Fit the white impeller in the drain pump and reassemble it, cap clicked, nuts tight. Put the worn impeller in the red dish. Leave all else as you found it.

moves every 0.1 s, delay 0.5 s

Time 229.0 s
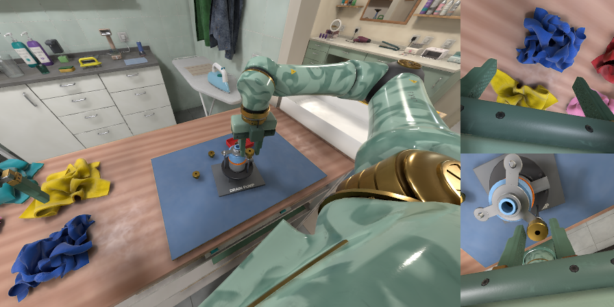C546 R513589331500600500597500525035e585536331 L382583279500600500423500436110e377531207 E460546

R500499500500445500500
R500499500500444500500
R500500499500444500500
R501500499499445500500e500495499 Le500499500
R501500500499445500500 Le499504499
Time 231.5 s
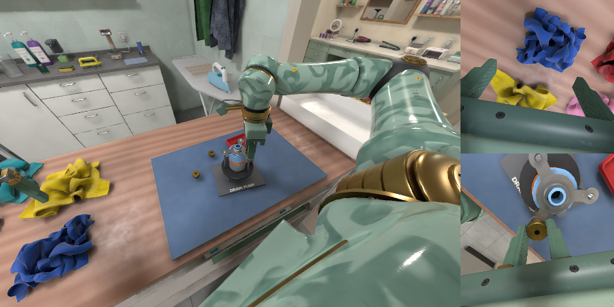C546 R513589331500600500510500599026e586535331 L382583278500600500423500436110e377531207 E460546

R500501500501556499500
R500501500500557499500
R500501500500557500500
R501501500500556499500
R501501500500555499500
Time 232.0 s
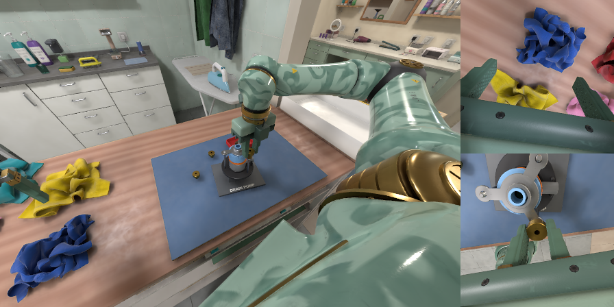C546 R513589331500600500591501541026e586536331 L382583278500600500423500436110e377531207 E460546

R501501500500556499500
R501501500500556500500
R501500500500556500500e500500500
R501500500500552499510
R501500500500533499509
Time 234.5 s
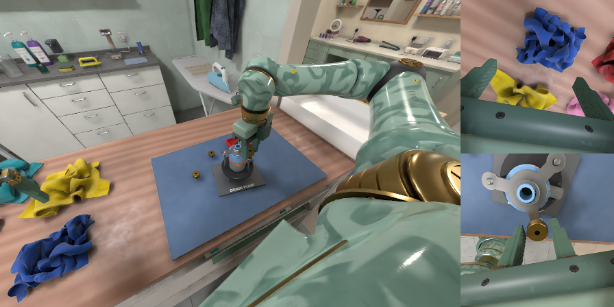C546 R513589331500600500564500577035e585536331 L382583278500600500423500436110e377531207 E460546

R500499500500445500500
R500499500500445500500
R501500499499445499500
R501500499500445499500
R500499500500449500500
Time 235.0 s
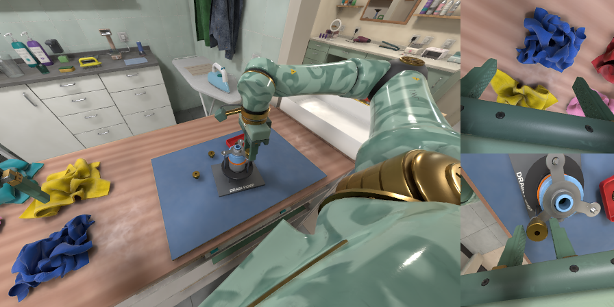C546 R513590331500600500466500594035e585535331 L382584279500600500423500436110e377531207 E460546

R500499500500467500500
hold
hold
hold
R500501500500500500465
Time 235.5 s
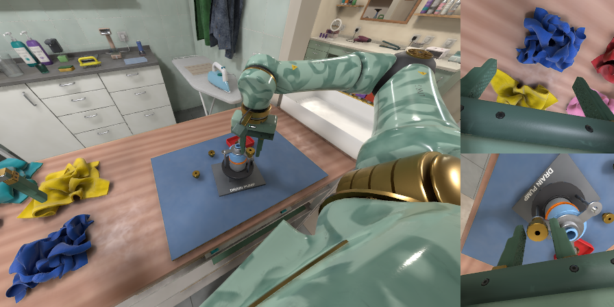C546 R513588330500600500402500519035e585532330 L382582278500600500423500436110e377530207 E460546

R500501500500504500500
R500500499500522500500
R500500499500542500500e500498500
R500500499500552500500
R500500499500553500500
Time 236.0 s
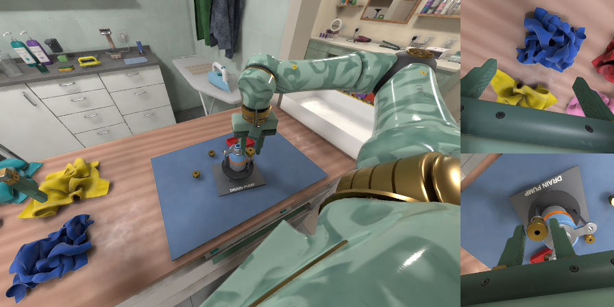C546 R513588330500600500401500490035e586531330 L382582278500600500423500436110e377530207 E460546

R500500499500554500500
R500500500501554500500
R500500500501553500500
R500500500501553500500
R500500500501554500500
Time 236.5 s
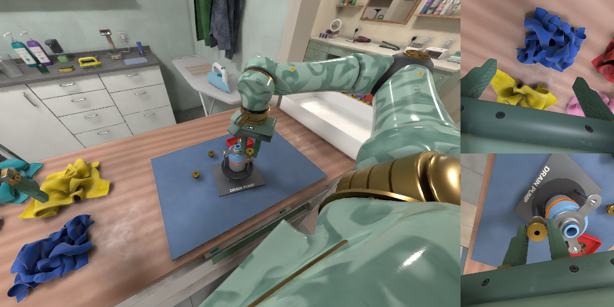C546 R513589331500600500413500550027e585532331 L382583278500600500423500436110e377530207 E460546

R500500500501554500500e500500501
R500500500501553500500
R500500500501552500500
R500500500501553499500
R500500500501554499500
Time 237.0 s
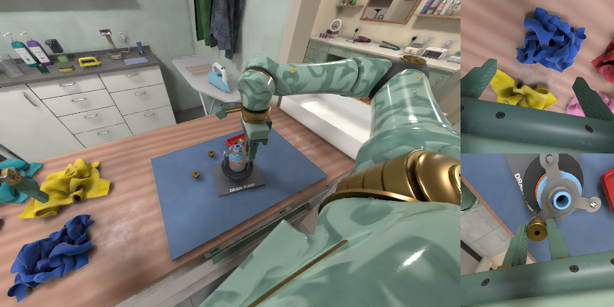C546 R513589331500600499495501600027e585534331 L382583278500600500423500436110e377530207 E460546

R500500500501553499500
R500500500501553499500e499498502
R500500500501553499500
R500500500501554499500
R500500500501553499500
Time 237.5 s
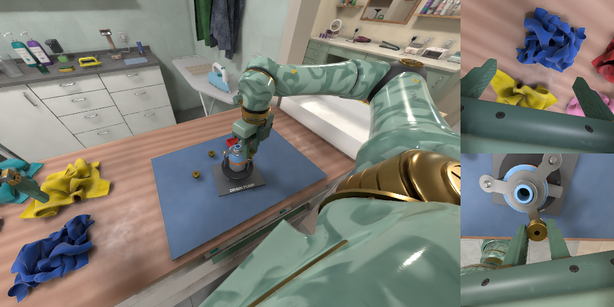C546 R513589331500600499581501558027e586536331 L382583278500600500423500436110e377530207 E460546

R500500500500553499500
R501500500500554499500
R501499500500554499500
R501499500500553499500
R501499500500550500500e500499500
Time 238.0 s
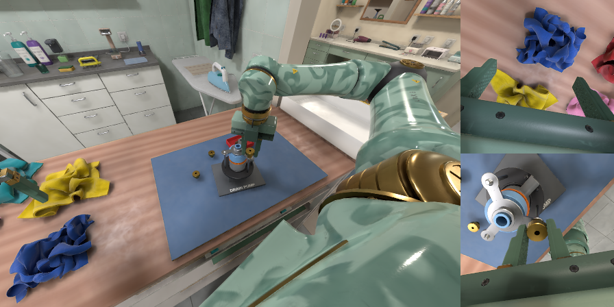C546 R513589330499600500593501463027e586536331 L382582278500600500423500436110e377530207 E460546

R501499500500532500500
hold
hold
hold
R501499500500500500510
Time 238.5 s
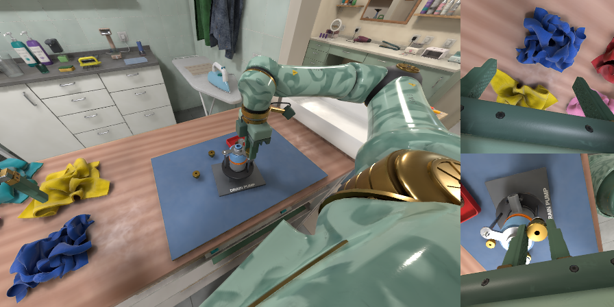C546 R513589330500600500520500402027e586538331 L382583278500600500423500436110e377530207 E460546

hold
hold
R500500499
R500495499
R500487499
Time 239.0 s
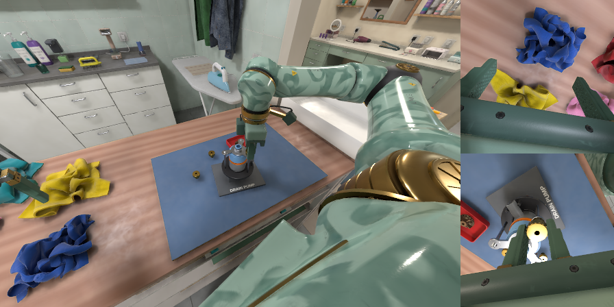C546 R513589331500600500501500400029e586538331 L382583278500600500423500436110e377530207 E460546

R496477500500491500500
R490469501500474499500
R480469502500461499500
R468474504500454500500
R460484505500451500500
R456493505500450500500e457482511
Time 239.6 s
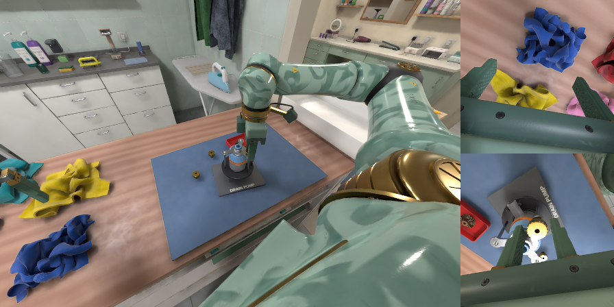C546 R513587331500600500501500400037e585537331 L382583278500600500423500436110e377530207 E460546

R455503505500450500500
R456512505500450500500
R460520504500451500500
R464527504500450501500
R469533503500450501500
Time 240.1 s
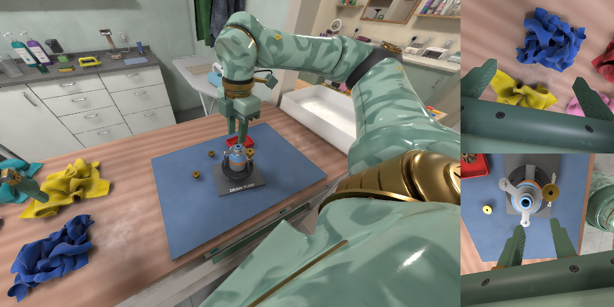C546 R500573332500600500565500424037e571529337 L382583278500600500423500436110e377530207 E460546

R474538503500450501500
R479542502500450501500
R484544502500451501500
R489546501500461501500
R492549501500479500500
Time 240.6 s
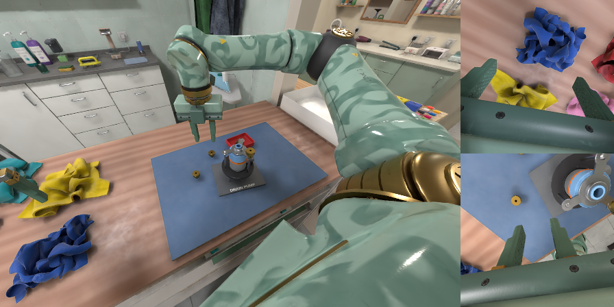C546 R477580335501600500600499508037e549526341 L382582278500600500423500436110e377530207 E460546

R496544501500493500500
R498535500500498501500
R500522499
R501509499
hold
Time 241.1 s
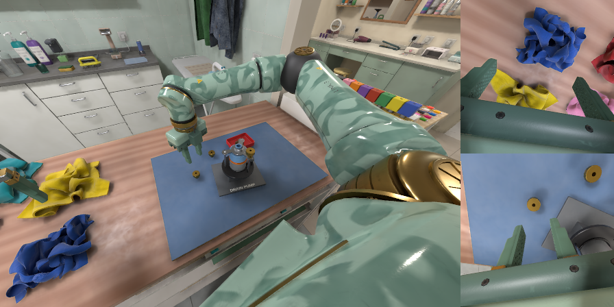C546 R466602336500600500558500581037e537534342 L382582278500600500423500436110e377530207 E460546

hold
R501509500
R501517499
R501517499
R500512499
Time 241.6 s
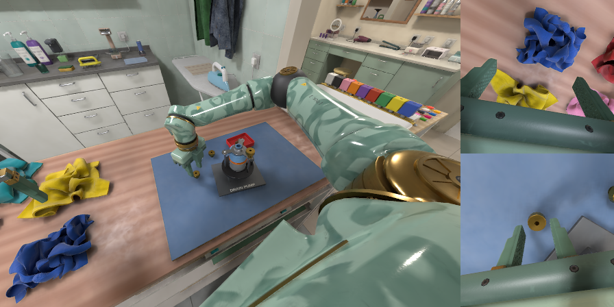C546 R465618336500600500552500585037e534543342 L382582278500600500423500436110e377530207 E460546

R500506499
hold
hold
R500499500500500500463
hold
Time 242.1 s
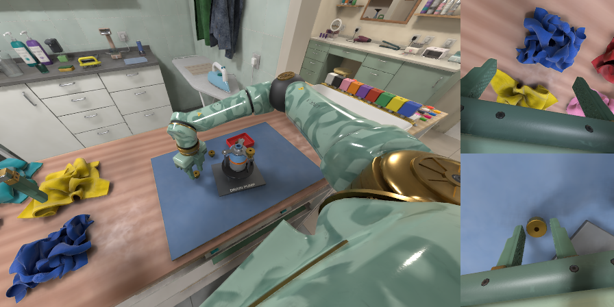C546 R465623336500600500552500585037e534546341 L382582278500600500423500436110e377530207 E460546

hold
hold
hold
hold
R502487500500490500500
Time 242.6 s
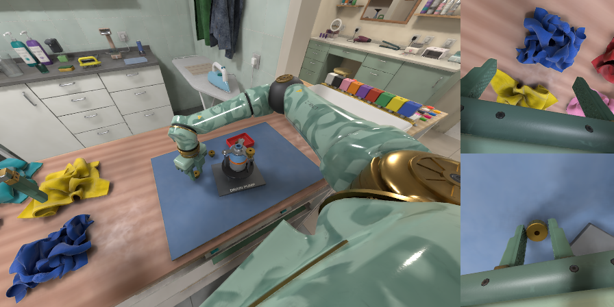C546 R465625336500600500552500585027e533547341 L382582278500600500423500436110e377530207 E460546

R503474500500478500500
R507464499500466500500
R511458499500458500500
R514455499500454499500
R515456499499453499500
R517456499499452499500
R518456499499452499500
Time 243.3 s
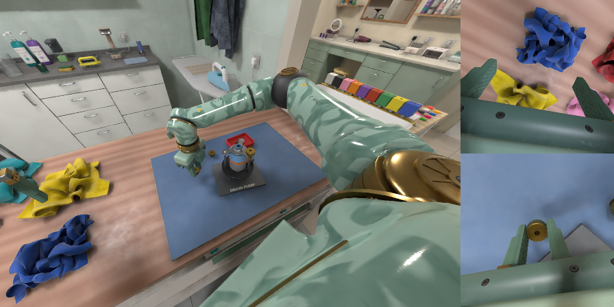C546 R465618336500600500532500595027e535543342 L382582278500600500423500436110e377530207 E460546

R520457499500452499500
R521458499500452499500
R523459499499452499500
R525462499499454499500e525479490
R526470499500460500500e526484490
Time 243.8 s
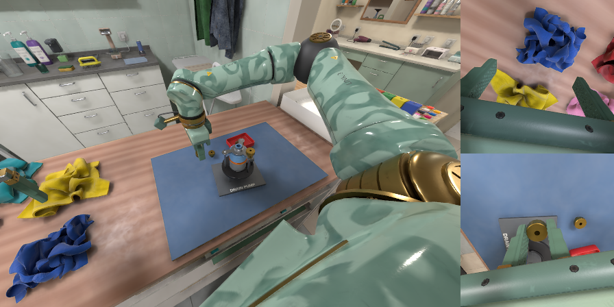C546 R473594336500600500448500585027e544527341 L382582278500600500423500436110e377530207 E460546

R524481499500465500500
R520501500499468499500
R514517500500470499500
R508524500500473499500
R503521499500477500500
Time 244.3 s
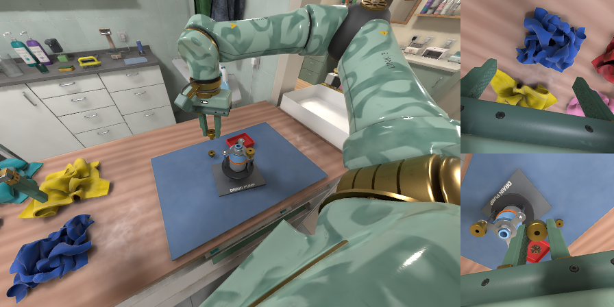C546 R485573335499600500401499514027e557515337 L382583278500600500423500436110e377530207 E460546

R501512499500486500500
hold
hold
hold
R500507500
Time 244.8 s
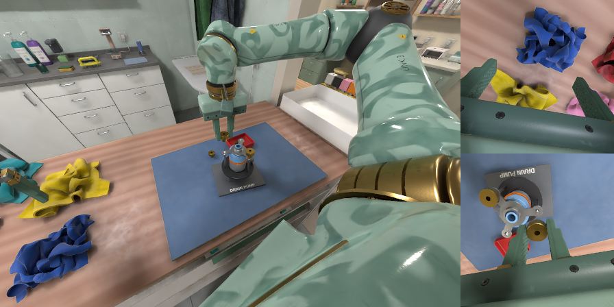C546 R493578335500600500408500460027e565516335 L382583278500600500423500436110e377530207 E460546

R500515500
R501515499
R501512499
R501510499
R500508500500504500500
R500504500500523500500
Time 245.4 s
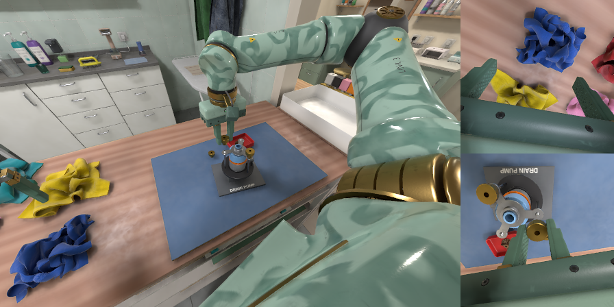C546 R493581335500600500412500452027e565518336 L382583278500600500423500436110e377530207 E460546

R501502499500544500500
R501502499500554500500e500504501
R501502499500555500500
R500502499500556500500
R500502499500556500500
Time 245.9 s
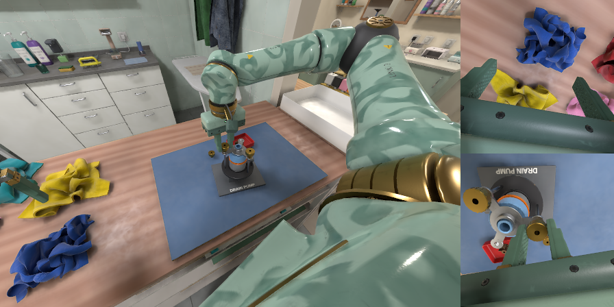C546 R493588335500600501411500454028e565521337 L382583278500600500423500436110e377530207 E460546

R500502499500556500500
R500502500500556500500e501504501
R500501500501556500500
R500501500501557500500
R500501500501556500500
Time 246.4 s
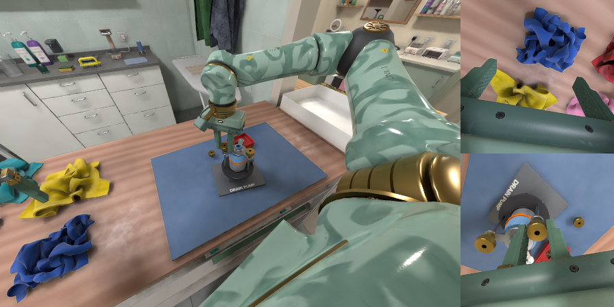C546 R493588335500600500410500544027e565523338 L382583278500600500423500436110e377530207 E460546

R500501500501556500500
R500501500501556500500
R500501500501556500500e500505502
R500501500501556500500
R500501500501556500500
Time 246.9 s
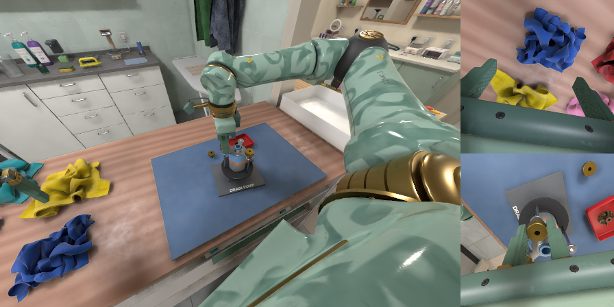C546 R493588336500600500492500600027e565526338 L382583279500600500423500436110e377530207 E460546

R500501500501556500500
R501500500501556499500e499504501
R501500500501556499500
R501499500501556499500
R501499500501555499500e498503501
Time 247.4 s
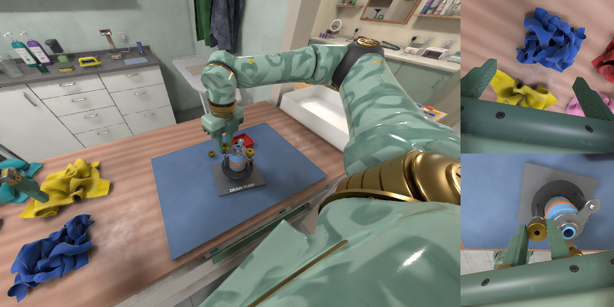C546 R493588335500600499582501557027e566529339 L382583278500600500423500436110e377530207 E460546

R501498500500555499500
R501498500500556500500
R501497500500556500500
R501497500500555499500
R501497500500552500500e498501500
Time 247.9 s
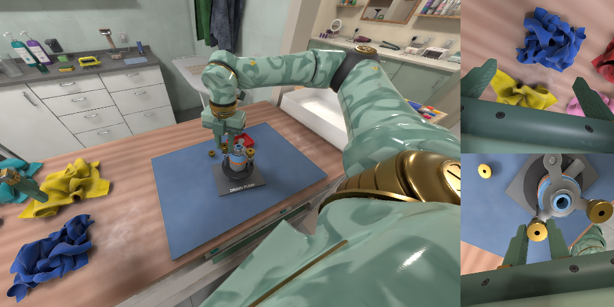C546 R493588335499600500591501458027e566533339 L382583278500600500423500436110e377530207 E460546

R501497500500533500500
hold
hold
hold
R501496500500500500510
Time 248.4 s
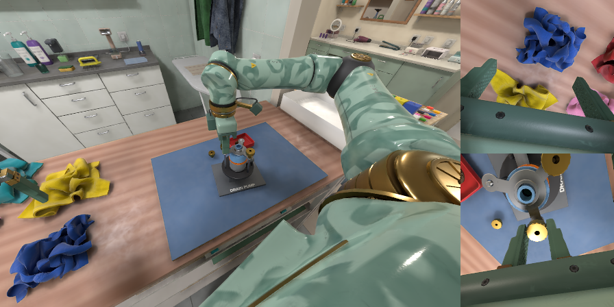C546 R493588335500600500510500400027e566536339 L382583278500600500423500436110e377530207 E460546

R501496500500496500508
R501496500500477500500
R501499499500456499500
R500500499500446499500
R500500499500445500500
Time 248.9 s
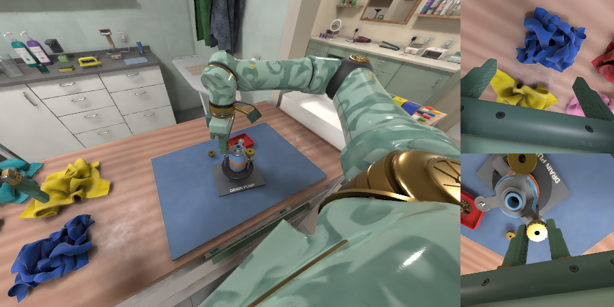C546 R493588335500600500481500402027e566536339 L382583278500600500423500436110e377530207 E460546

R500500500500445500500
R500499500500444500500
R500499499500445500500
R500500499500444500500
R500500500500444500500e500491499
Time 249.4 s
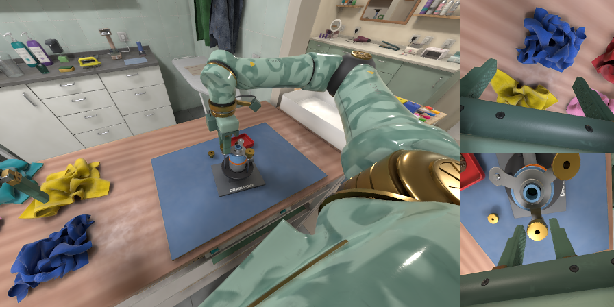C546 R493588335500600500544500410035e566535339 L382583279500600500423500436110e377530207 E460546

R501500500500445499500
R501500500500445500500
R500500499499445500500
R500499499500445500500
R500500500500445500500
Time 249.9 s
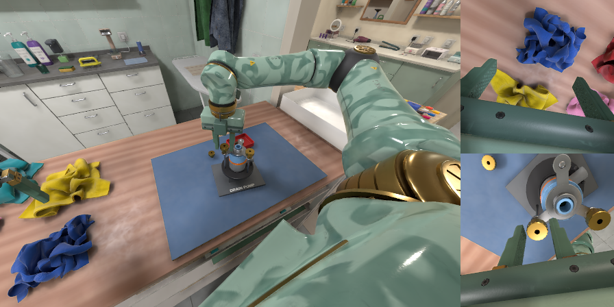C546 R493588336500600500600500492035e566532339 L382583279500600500423500436110e377530207 E460546

R500500500500445500500
R500500500500445500500
R501500499500445500500e500492498
R501500499500445500500
R500499499499445500500
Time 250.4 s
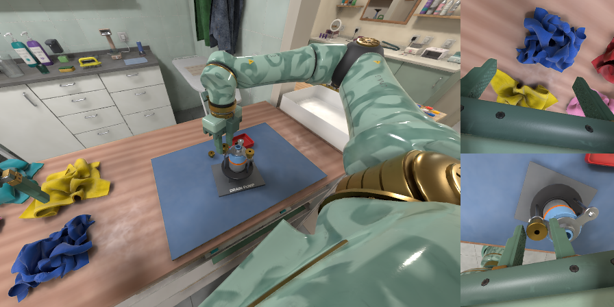C546 R493588335500600500557500582035e565529339 L382583279500600500423500436110e377531207 E460546

R500499500499445500500
R500500500500445500500
R501500500500444500500
R500500499500444500500
R500499500500445500500
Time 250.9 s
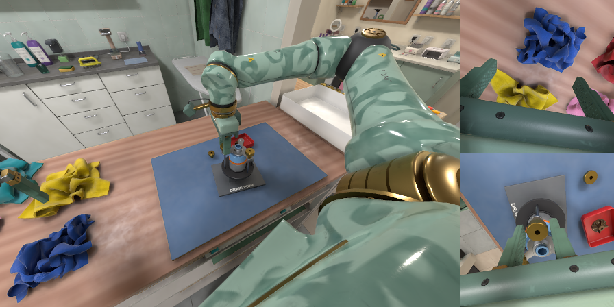C546 R493588335500600500458500591035e565525338 L382583278500600500423500436110e377530207 E460546

R501500500500445500500e498492498
R500500500500449500465
R500500499500468500500
R501501499500492499500
R501501499500521500500
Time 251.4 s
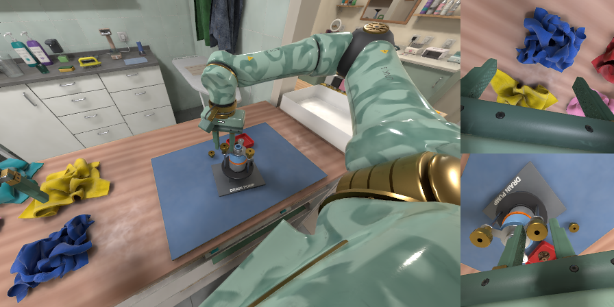C546 R493588335500600500401500510035e565523338 L382583278500600500423500436110e377530207 E460546

R501501499500544500500
R501501499500555500500
R501501499500556500500
R500501499500556500500
R500501499500557500500
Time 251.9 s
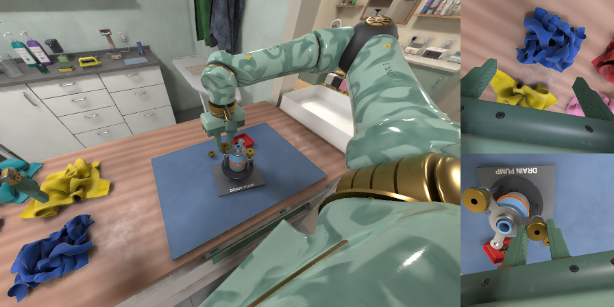C546 R493588336500600500410500457027e565521337 L382583278500600500423500436110e377530207 E460546

R500501499500557500500e500504501
R500501499500557500500
R500500499500556500500
R500500500501556500500
R500500500501557500500
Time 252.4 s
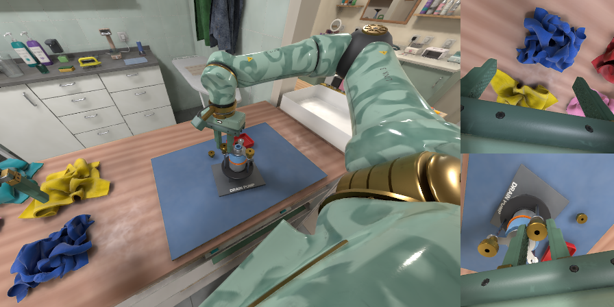C546 R493588336500600500415500553027e565524338 L382583278500600500423500436110e377530207 E460546

R500500500501557500500e500504501
R500500500501556500500
R500500500501555500500
R500500500501555500500
R500500500501556500500e499503501
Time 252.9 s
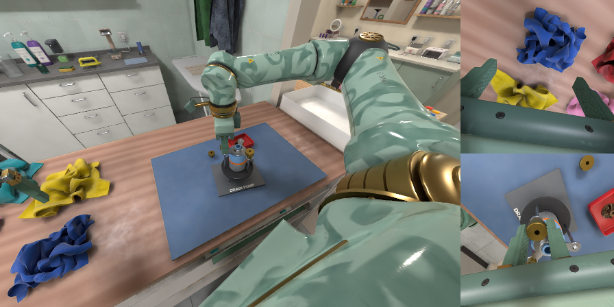C546 R493588335500600500503500600027e565527338 L382583278500600500423500436110e377530207 E460546

R500500501501555500500
R500500501501555500500
R500500501501555499500
R500500501501555499500
R500500501501556500500
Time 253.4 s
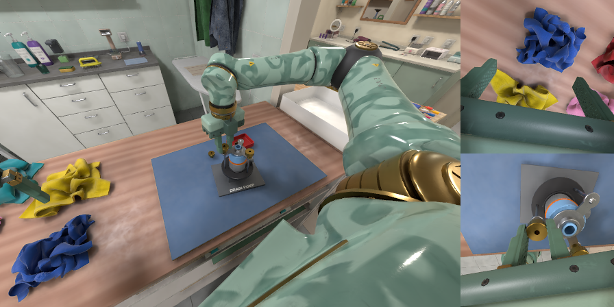C546 R493589335500600500588501548027e566530339 L382583279500600500423500436110e377531207 E460546

R501500501500556500500e499503500
R501500501500555500500
R501500500501555500500
R501500500500556499500
R501500500500552500500
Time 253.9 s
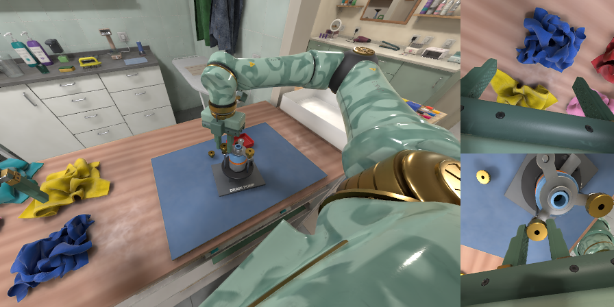C546 R493588335500600500586500449027e566533339 L382583278500600500423500436110e377530207 E460546

R501500500500532500500
R501500500500512500500
hold
hold
R501499500500499500510
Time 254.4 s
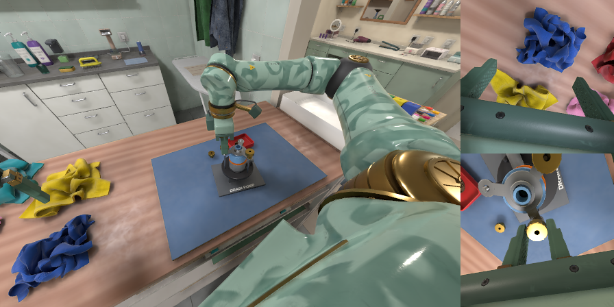C546 R493589336500600500500500400027e565536340 L382584279500600500423500436110e377531207 E460546

R501499500500496500508
R501499500500477500500
R500499499500456500500
R500499499500446500500
R500499499500445500500e500489499
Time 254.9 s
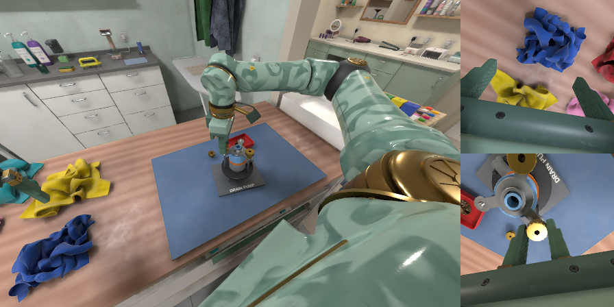C546 R493589336500600500481500402027e565538340 L382584279500600500423500436110e377531207 E460546

R501500499500444500500 Le499504499
R500500500500445500500
R500500500500444500500
R500498500500444500500
R501499499500445500500e500491499
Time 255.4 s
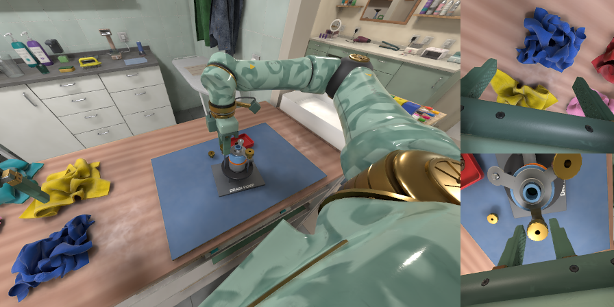C546 R493589336500600500544500410035e566536340 L382584279500600500423500436110e377531207 E460546

R500500499500445500500
R500500500500445500500
R500500500500445500500
R500499500500444500500
R501499499500445500500
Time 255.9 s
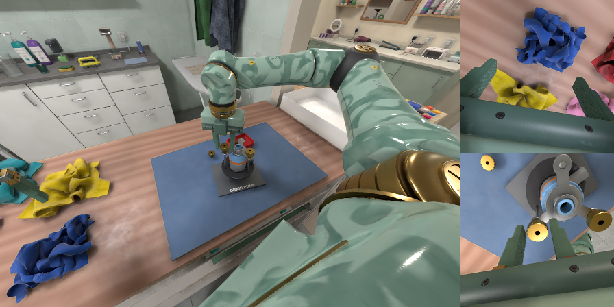C546 R493588335500600499600500492035e566532339 L382583278500600500423500436110e377531207 E460546

R501499499500445500500
R500500500500445500500e500491498
R500500500499445500500
R500499500499445500500
R500499500500444500500
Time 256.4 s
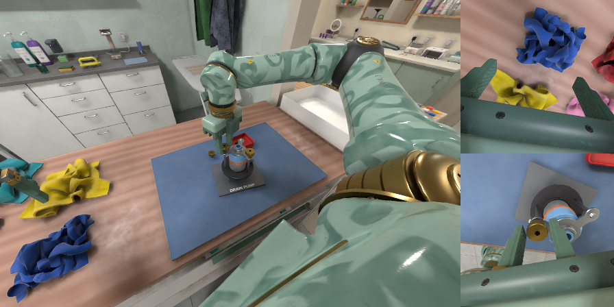C546 R493588335500600500557500582035e565528339 L382583278500600500423500436110e377531207 E460546

R501500499500445500500
R501500499500444500500
R500499500500445500500
R500499500500445500500
R500500499500445500500e498491498
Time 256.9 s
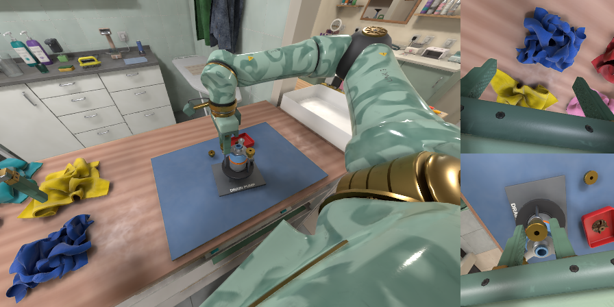C546 R493587335500600500459500591035e565524338 L382582278500600500423500436110e377530207 E460546

R500500499500444500500
R500499500500449499465
R501500500499468499500
R500501500500492500500
R500501500500521500500
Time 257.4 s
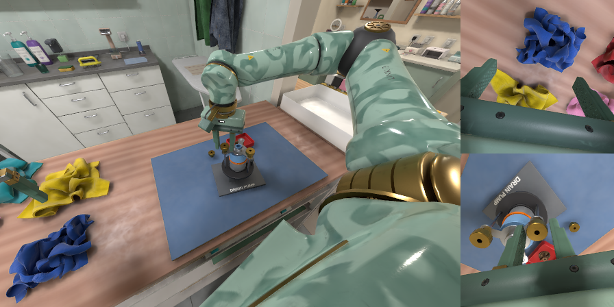C546 R493588335500600500401500511035e565523337 L382582278500600500423500436110e377531207 E460546

R500501500500544500500
R500501500500555500500
R500501500500557500500
R500501500500557500500
R500501500500556500500
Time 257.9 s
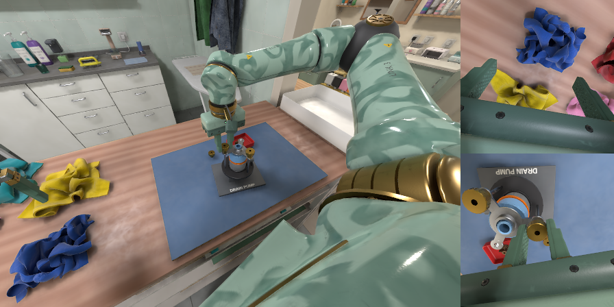C546 R493588335500600500410500457027e565520337 L382583278500600500423500436110e377531207 E460546

R500501500501557500500
R500501500501557500500e501504501
R500501500501557500500
R500501500501557500500
R500501500501556500500
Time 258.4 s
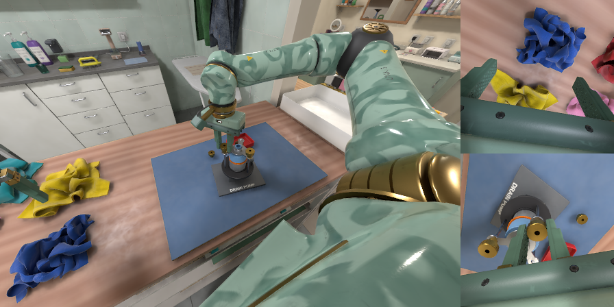C546 R493588335500600500415500553027e565523338 L382583278500600500423500436110e377531207 E460546

R500501500501556500500e501505501
R500500500501557500500
R500500500501557500500
R500500500501556500500
R500500500501555499500e499502501
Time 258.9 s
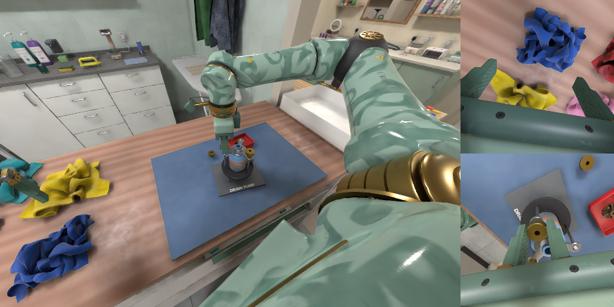C546 R493588335500600499502501600027e565526338 L382583278500600500423500436110e377531207 E460546

R500500500501555499500
R500500500501555499500
R500500500501556499500
R500500500500556499500
R500500500500556500500
